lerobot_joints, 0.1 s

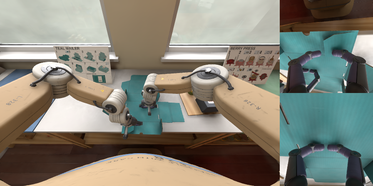R joints 80 -7 -116 63 -61 -10 74, 431 -55 796, 19 -1 -98, 3 100 0, 6, tips 0 -13 124, 0 10 125. L joints 81 3 -115 106 -59 -27 95, 299 41 815, 17 -18 -97, 6 98 -17, 26, tips 0 22 131, 0 -20 130. Torso joints 539. Base. Head 0 52. Camera 93 0 1402, 62 0 -79, 0 -100 0
{"right_j1.pos": 79.9, "right_j2.pos": -7.4, "right_j3.pos": -115.8, "right_j4.pos": 63.1, "right_j5.pos": -60.6, "right_j6.pos": -9.9, "right_j7.pos": 74.5, "right_grip.pos": 5, "right_thumb_x.pos": 0.0, "right_thumb_y.pos": -12.7, "right_thumb_z.pos": 124.4, "right_index_x.pos": 0.0, "right_index_y.pos": 9.8, "right_index_z.pos": 124.8, "left_j1.pos": 80.9, "left_j2.pos": 3.4, "left_j3.pos": -114.8, "left_j4.pos": 105.7, "left_j5.pos": -58.7, "left_j6.pos": -27.5, "left_j7.pos": 95.2, "left_grip.pos": 21, "left_thumb_x.pos": 0.0, "left_thumb_y.pos": 22.2, "left_thumb_z.pos": 130.6, "left_index_x.pos": 0.0, "left_index_y.pos": -20.4, "left_index_z.pos": 130.5, "t1.pos": 538.9, "forward.pos": 0.0, "left.pos": 0.0, "turn_left.pos": 0.0, "pan.pos": 0.1, "tilt.pos": 51.6}

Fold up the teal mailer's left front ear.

{"right_j1.pos": 78.9, "right_j2.pos": -7.5, "right_j3.pos": -116.5, "right_j4.pos": 62.5, "right_j5.pos": -59.6, "right_j6.pos": -10.2, "right_j7.pos": 74.2, "right_grip.pos": 14, "right_thumb_x.pos": 0.0, "right_thumb_y.pos": -17.6, "right_thumb_z.pos": 130.0, "right_index_x.pos": 0.0, "right_index_y.pos": 16.5, "right_index_z.pos": 130.2, "left_j1.pos": 83.8, "left_j2.pos": 10.5, "left_j3.pos": -113.5, "left_j4.pos": 115.0, "left_j5.pos": -58.7, "left_j6.pos": -28.3, "left_j7.pos": 95.8, "left_grip.pos": 14, "left_thumb_x.pos": 0.0, "left_thumb_y.pos": 18.3, "left_thumb_z.pos": 130.0, "left_index_x.pos": 0.0, "left_index_y.pos": -15.5, "left_index_z.pos": 130.4, "t1.pos": 538.5, "forward.pos": 0.0, "left.pos": 0.0, "turn_left.pos": 0.0, "pan.pos": 0.2, "tilt.pos": 51.5}
